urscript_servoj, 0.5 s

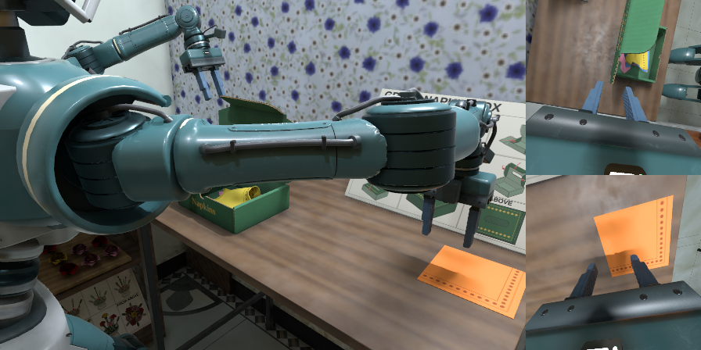R joints 100 57 -108 68 97 -84 9, 528 -455 70, -1 -3 -100, 2 -100 3, 60. L joints 101 42 -78 77 115 -94 -51, 525 181 252, 0 -44 -90, -100 2 -1, 37. Torso joints 329. Base. Camera -130 -625 421, 67 64 -37, 69 -73 -1
servoj([1.7424, 0.9996, -1.8774, 1.1917, 1.6900, -1.4685, 0.1538]) # right
rq_move(116) # right
servoj([1.7585, 0.7334, -1.3613, 1.3393, 2.0014, -1.6445, -0.8839]) # left
rq_move(170) # left
set_torso([0.329])
set_base([0.000, 0.000, 0.0000])

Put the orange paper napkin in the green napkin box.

servoj([1.6273, 0.9625, -1.9013, 1.1410, 1.6939, -1.3410, 0.1428]) # right
rq_move(135) # right
servoj([1.7531, 0.7370, -1.3625, 1.3455, 1.9994, -1.6387, -0.8845]) # left
set_torso([0.332])
